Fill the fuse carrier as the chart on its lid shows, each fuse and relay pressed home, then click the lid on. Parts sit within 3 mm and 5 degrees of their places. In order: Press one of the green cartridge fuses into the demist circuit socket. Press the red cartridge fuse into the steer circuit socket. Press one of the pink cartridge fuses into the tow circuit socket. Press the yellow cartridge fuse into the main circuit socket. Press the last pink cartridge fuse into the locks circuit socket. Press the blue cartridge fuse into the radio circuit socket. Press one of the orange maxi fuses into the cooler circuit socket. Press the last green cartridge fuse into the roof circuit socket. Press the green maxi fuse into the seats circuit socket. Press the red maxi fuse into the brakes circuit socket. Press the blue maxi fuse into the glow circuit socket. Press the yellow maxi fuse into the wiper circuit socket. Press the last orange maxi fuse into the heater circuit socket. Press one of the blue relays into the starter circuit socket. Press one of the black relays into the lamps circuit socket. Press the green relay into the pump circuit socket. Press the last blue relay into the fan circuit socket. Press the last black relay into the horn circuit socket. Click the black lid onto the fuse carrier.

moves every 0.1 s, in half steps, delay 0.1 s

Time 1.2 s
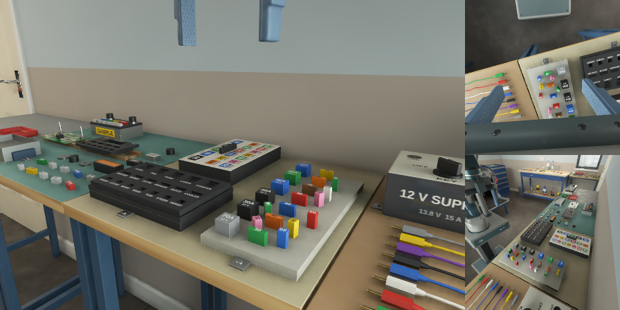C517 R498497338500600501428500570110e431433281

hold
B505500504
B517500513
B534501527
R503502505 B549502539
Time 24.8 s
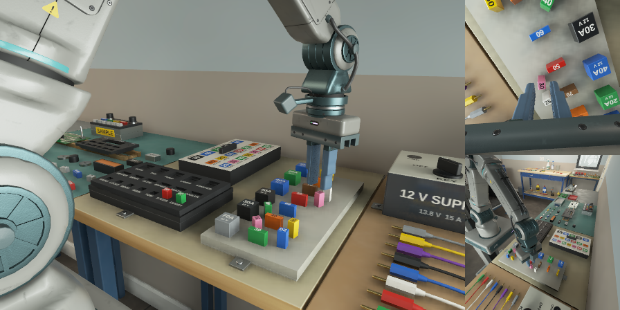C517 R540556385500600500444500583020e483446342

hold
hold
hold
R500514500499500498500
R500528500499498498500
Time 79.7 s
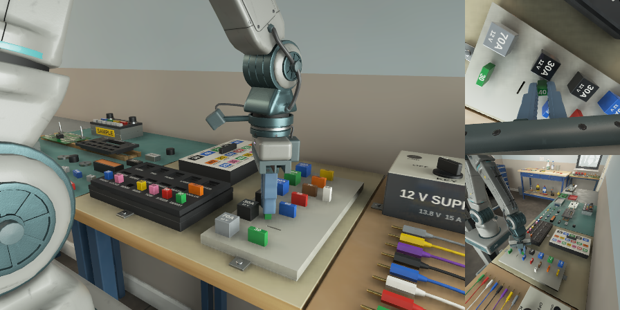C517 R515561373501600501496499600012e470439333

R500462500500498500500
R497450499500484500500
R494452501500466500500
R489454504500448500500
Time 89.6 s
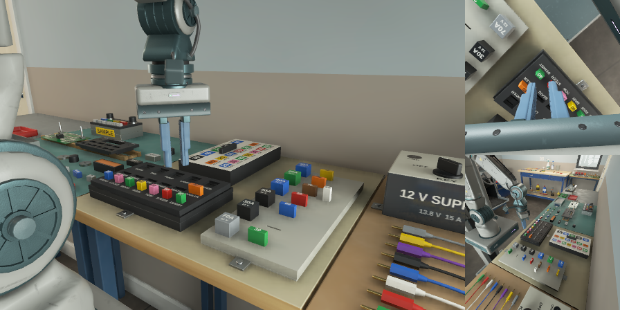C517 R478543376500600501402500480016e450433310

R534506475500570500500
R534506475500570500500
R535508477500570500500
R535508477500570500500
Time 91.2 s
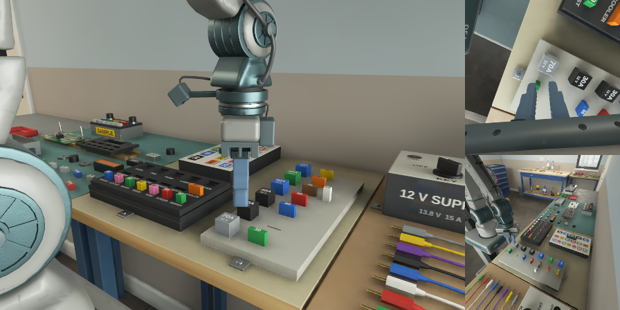C517 R505552357500600501519499598016e457434313

R523524484500558500500
R519524489500546500500
R509516492500528500500
R503506498500514500500
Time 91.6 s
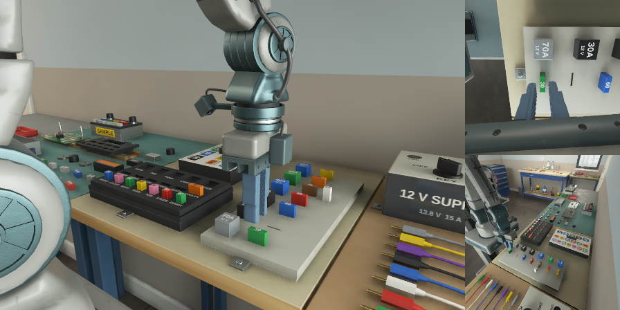C517 R509556354500600500554500584016e462434316

R500500500
hold
hold
R500518500500498500500
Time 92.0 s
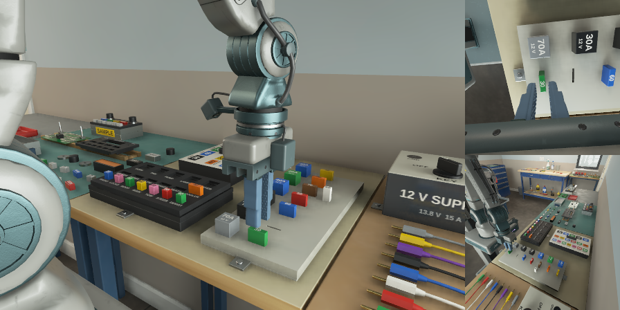C517 R510557353500600500557499582016e462434316

R500534500
R500536500
R500522500
R499510498
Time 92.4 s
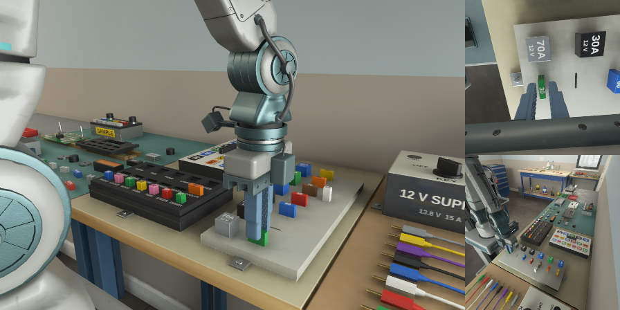C517 R510562353500600500556500583016e466435320

hold
hold
hold
R500500500499500498483
hold
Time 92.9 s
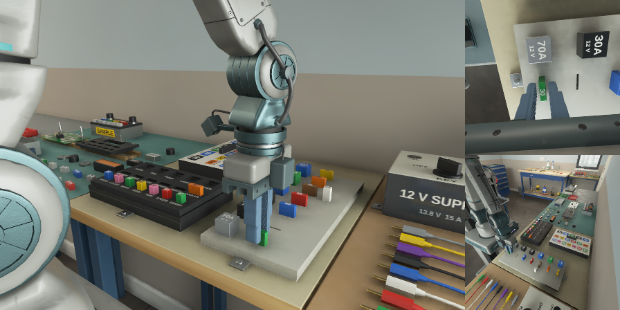C517 R510563353501600500556499583008e466435320

hold
hold
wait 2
R498468501
R494436506
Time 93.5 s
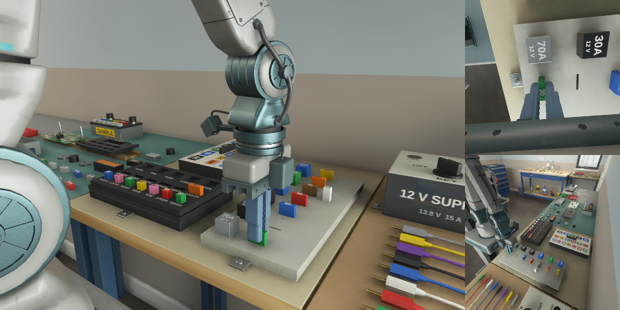C517 R510561354501600500556500583007e465435319

R480412521
R467412538
R450422557
R440436568
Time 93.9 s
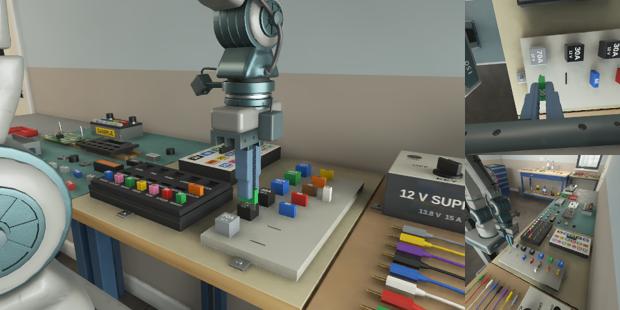C517 R503544360501600500556499583007e454433310

R431456576501500502500
R428470582
R424486584
R424498584
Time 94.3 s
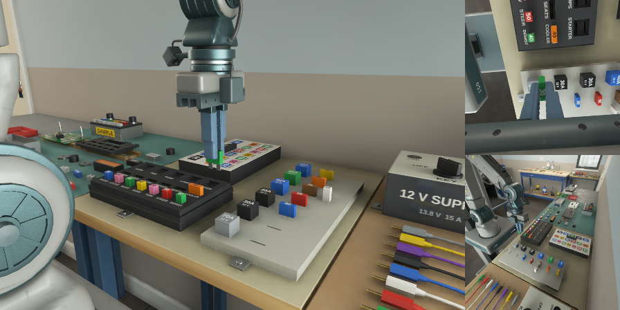C517 R489537376501600500556499583007e452433311

R427520580
R433538575
R453560554
R473570532
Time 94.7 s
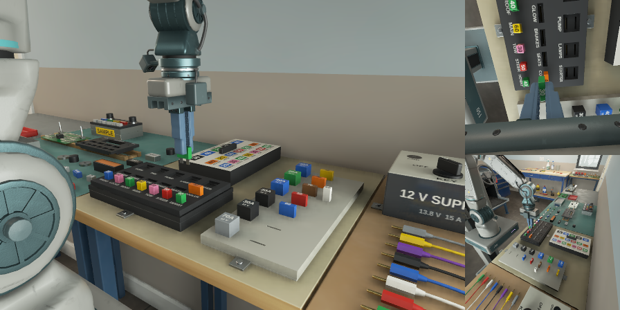C517 R476544391501600500556500583007e456434322

R490562511
R497544502
R502522499
R502508499
